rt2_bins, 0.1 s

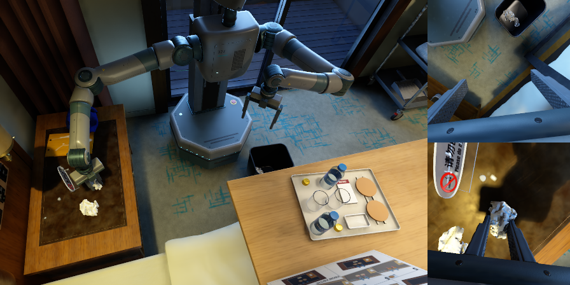R 420 -768 517, 0 0 -100, -40 91 0, 32. L 458 12 775, 6 -6 -100, 69 72 0, 128. Base. Camera 1103 -545 1769, -49 26 -83, 35 93 9

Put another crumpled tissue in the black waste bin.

0 128 128 128 128 128 128 210 128 128 128 128 128 128 0 128 128 128
